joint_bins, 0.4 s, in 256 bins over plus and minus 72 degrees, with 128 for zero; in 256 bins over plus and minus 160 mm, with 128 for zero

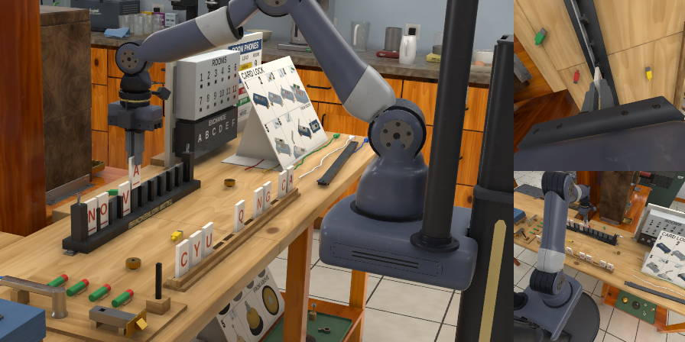R joints -11 49 63 0 68 -79, 608 111 937, 0 0 -100, -100 0 0, 7. Torso joints 498. Base. Camera -239 1512 1389, 36 -89 -28, -92 -38 5

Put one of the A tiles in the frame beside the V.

128 133 131 128 120 128 0 128 128 128 128
